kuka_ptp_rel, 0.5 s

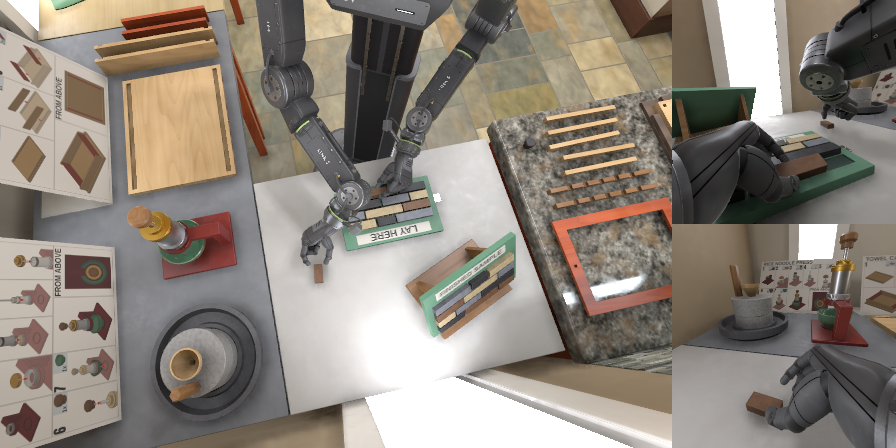R joints 30 -4 -60 58 -32 -76 148, 573 1 44, 63 22 -74, 37 -93 4, 19, tips 12 17 104, 13 62 105, 5 37 62, -9 34 56, -18 33 50. L joints -36 8 -18 106 -92 -13 135, 336 103 30, 55 -47 -70, -82 -45 -34, 9, tips 13 -25 104, 12 -56 105, 6 -37 53, -8 -35 48, -18 -35 43. Torso joints 923. Base. Camera 718 96 938, -27 -8 -96, -29 96 0

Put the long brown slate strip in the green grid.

R: PTP_REL {A1 -0.07, A2 0.11, A3 0.00, A4 0.24, A5 0.00, A6 -0.07, A7 -0.03}
L: PTP_REL {A1 -0.21, A2 -0.40, A3 0.30, A4 0.15, A5 -0.16, A6 0.38, A7 -0.22}
L: GRIP(16.4)
L: SET_thumb({thumb_x -0.5, thumb_y 6.7, thumb_z 0.0})
L: SET_index({index_x -0.3, index_y -3.9, index_z 0.5})
L: SET_ring({ring_x 0.1, ring_y 1.1, ring_z 0.3})
